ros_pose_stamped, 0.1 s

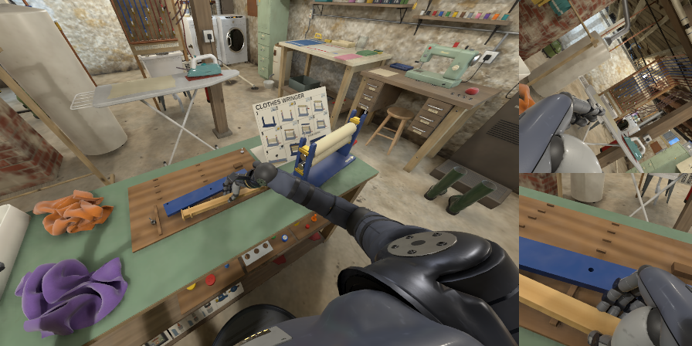R 542 -102 33, -4 46 -89, 100 8 0, 21, tips 16 29 124, 21 66 125, 4 65 125, -12 65 121, -27 64 109. L 414 341 290, 67 -72 17, -73 -68 -3, 96, tips 15 12 123, 21 -106 124, 4 -106 125, -13 -107 122, -28 -104 102. Base. Head -26 46. Camera 123 -35 583, 63 -30 -72, -43 -90 0
right_pose: {position: {x: 0.5422, y: -0.1022, z: 0.0332}, orientation: {x: -0.658, y: -0.715, z: -0.160, w: 0.173}}
right_gripper: {position: 0.0215}
right_thumb: {thumb_x: 0.0164, thumb_y: 0.0292, thumb_z: 0.1241}
right_index: {index_x: 0.0206, index_y: 0.0659, index_z: 0.1251}
right_middle: {middle_x: 0.0036, middle_y: 0.0655, middle_z: 0.1249}
right_ring: {ring_x: -0.0122, ring_y: 0.0646, ring_z: 0.1214}
right_little: {little_x: -0.0274, little_y: 0.0636, little_z: 0.1087}
left_pose: {position: {x: 0.4140, y: 0.3406, z: 0.2905}, orientation: {x: 0.585, y: -0.267, z: 0.707, w: 0.295}}
left_gripper: {position: 0.0960}
left_thumb: {thumb_x: 0.0150, thumb_y: 0.0120, thumb_z: 0.1231}
left_index: {index_x: 0.0211, index_y: -0.1056, index_z: 0.1242}
left_middle: {middle_x: 0.0040, middle_y: -0.1062, middle_z: 0.1253}
left_ring: {ring_x: -0.0125, ring_y: -0.1069, ring_z: 0.1215}
left_little: {little_x: -0.0281, little_y: -0.1044, little_z: 0.1022}
base: {forward: 0.0000, left: 0.0000, turn_left: 0.000}
head: {pan: -0.450, tilt: 0.798}

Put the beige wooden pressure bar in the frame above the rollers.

right_pose: {position: {x: 0.5423, y: -0.1022, z: 0.0341}, orientation: {x: -0.659, y: -0.714, z: -0.160, w: 0.173}}
right_gripper: {position: 0.0068}
right_thumb: {thumb_x: 0.0174, thumb_y: 0.0614, thumb_z: 0.1111}
right_index: {index_x: 0.0201, index_y: 0.0484, index_z: 0.1195}
right_middle: {middle_x: 0.0041, middle_y: 0.0568, middle_z: 0.1219}
right_ring: {ring_x: -0.0125, ring_y: 0.0604, ring_z: 0.1207}
right_little: {little_x: -0.0269, little_y: 0.0624, little_z: 0.1088}
left_pose: {position: {x: 0.4142, y: 0.3404, z: 0.2905}, orientation: {x: 0.585, y: -0.267, z: 0.707, w: 0.295}}
base: {forward: 0.0001, left: 0.0000, turn_left: 0.000}
